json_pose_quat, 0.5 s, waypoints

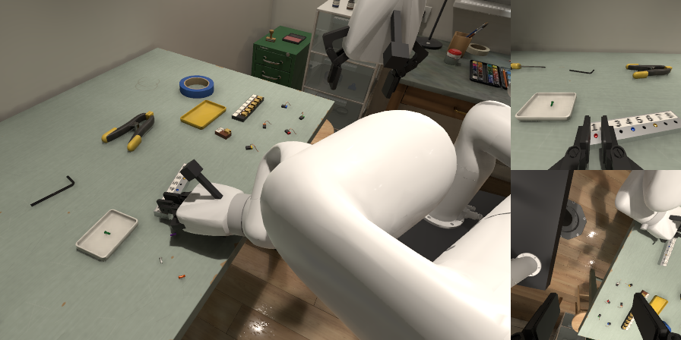R 352 -171 1108, 4 8 -100, 96 29 6, 89. L 640 15 862, 96 -5 -29, -6 -100 0, 14. Camera 368 387 1362, 20 -72 -67, -94 -34 7
{"right": {"position": [0.352, -0.171, 1.108], "rotation": [0.007, -0.595, -0.802, -0.045], "gripper": 0.089}, "left": {"position": [0.640, 0.015, 0.862], "rotation": [0.017, 0.803, -0.022, 0.595], "gripper": 0.014}}

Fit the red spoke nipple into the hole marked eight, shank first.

{"left": {"position": [0.640, 0.014, 0.857], "rotation": [0.016, 0.800, -0.022, 0.599]}}
